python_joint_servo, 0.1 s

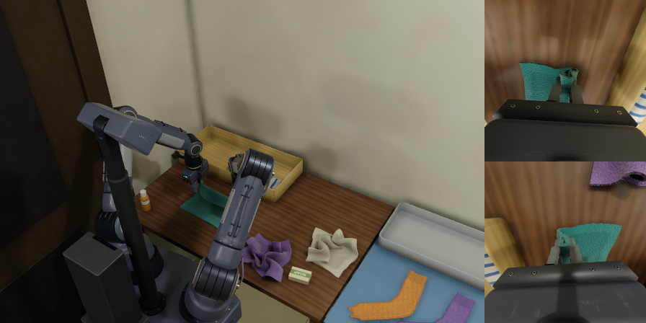R joints -21 52 8 89 -32 52 -41, 485 1 44, 3 0 -100, -100 0 -3, 14. L joints 6 37 7 99 -34 48 -67, 487 228 44, 3 0 -100, 100 0 3, 14. Torso joints 493. Base. Camera -607 -828 1376, 62 47 -63, 57 -82 -5
right.servo_j([-0.369, 0.900, 0.135, 1.553, -0.565, 0.909, -0.716])
right.gripper.move(0.014)
left.servo_j([0.109, 0.637, 0.119, 1.731, -0.590, 0.832, -1.177])
left.gripper.move(0.014)
torso.move(0.493)
base.move(0.000, 0.000, 0.000)

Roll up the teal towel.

right.servo_j([-0.374, 0.911, 0.121, 1.518, -0.588, 0.896, -0.717])
right.gripper.move(0.007)
left.servo_j([0.106, 0.649, 0.117, 1.703, -0.602, 0.805, -1.175])
left.gripper.move(0.007)
